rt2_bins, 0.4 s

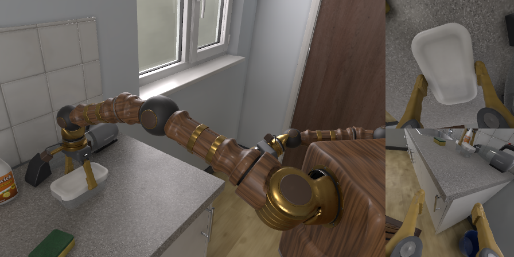R 449 162 53, -16 90 -40, 98 18 1, 100. L 416 704 68, 0 -1 -100, 71 71 0, 100. Camera -372 520 677, 86 -18 -48, -17 -98 6

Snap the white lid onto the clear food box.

0 128 128 128 128 128 128 0 123 123 163 128 128 128 0
